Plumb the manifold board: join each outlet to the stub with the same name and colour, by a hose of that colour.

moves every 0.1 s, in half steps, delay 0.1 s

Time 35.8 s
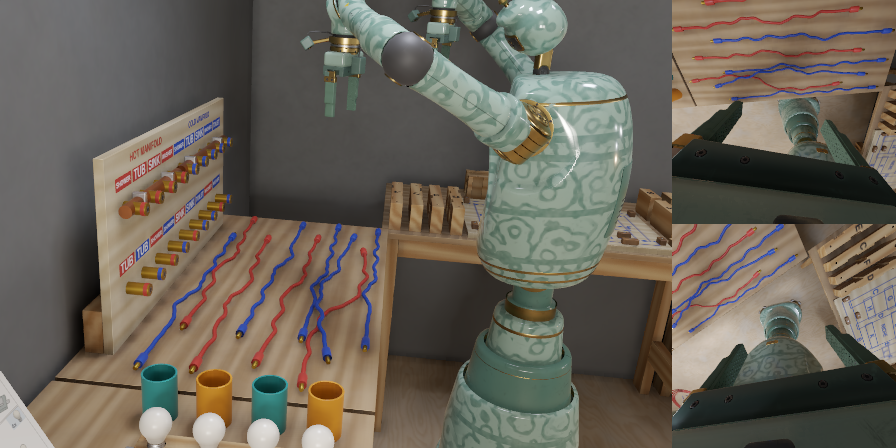C519 R567544687500600499540501591110e608513743 L506561616500600501541499591110e533525551

hold
R502500500 B501501501
B503502503
B507504507
B511507510
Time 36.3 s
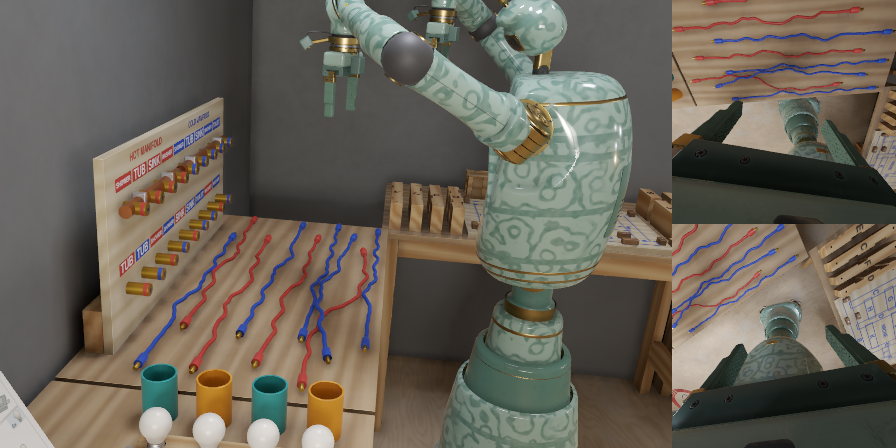C519 R565544686500600499540501592110e605513742 L505560615500600501540499592110e532525550

B515510514
L500500498 B517512517
B520514519
B522515521
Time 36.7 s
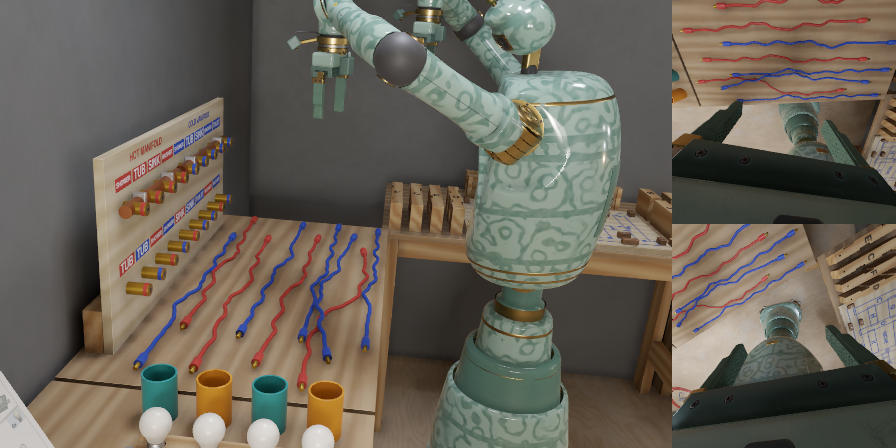C519 R554544681500600499535501594110e592513739 L497561607500600501536499593110e527525543

B525516524
B526517525
B527519526
B528520527
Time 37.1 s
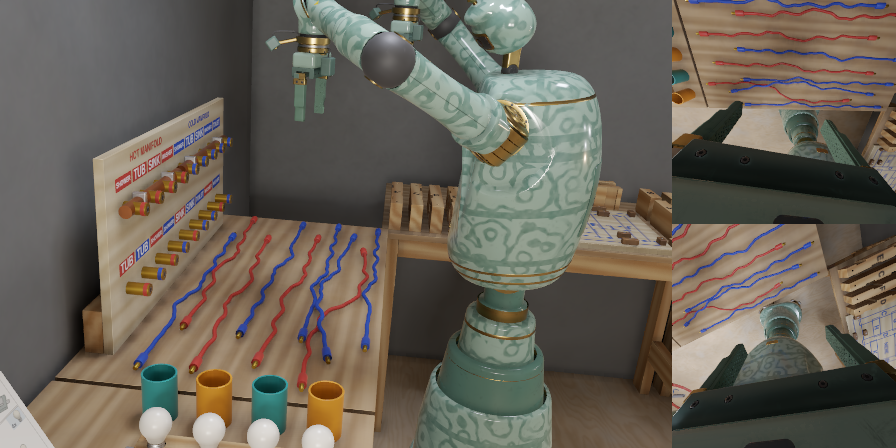C519 R537545673500600499528501596110e572513734 L486561595500600501529499596110e521525533

R502498498 B528519528
B528519527
B527519526
B526518525
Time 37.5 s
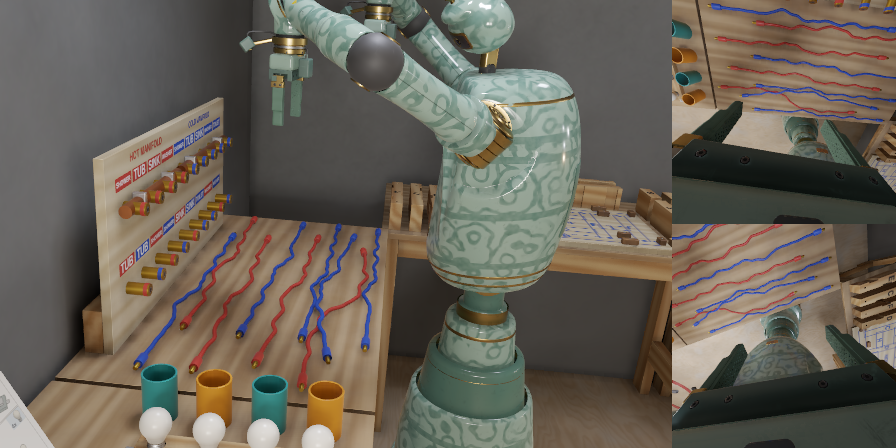C519 R522544664500600499522501598110e555513727 L477561582500600501522499598110e517525525

B524516524
L502498500 B522515521
B520513519
B517511516
